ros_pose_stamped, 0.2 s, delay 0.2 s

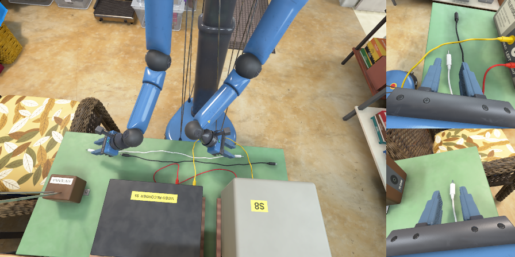R 462 -499 50, 1 -82 -57, -100 -1 0, 36. L 447 89 53, 12 78 -62, 99 -14 0, 36. Base. Camera 770 -111 872, -46 3 -89, -3 100 5
right_pose: {position: {x: 0.4618, y: -0.4985, z: 0.0502}, orientation: {x: 0.630, y: -0.623, z: 0.329, w: 0.325}}
right_gripper: {position: 0.0356}
left_pose: {position: {x: 0.4473, y: 0.0891, z: 0.0526}, orientation: {x: -0.680, y: -0.588, z: -0.332, w: 0.286}}
left_gripper: {position: 0.0359}
base: {forward: 0.0000, left: 0.0000, turn_left: 0.000}

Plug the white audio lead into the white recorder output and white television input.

right_pose: {position: {x: 0.4630, y: -0.5014, z: 0.0472}, orientation: {x: 0.630, y: -0.623, z: 0.330, w: 0.325}}
left_pose: {position: {x: 0.4480, y: 0.0918, z: 0.0495}, orientation: {x: -0.678, y: -0.590, z: -0.331, w: 0.286}}
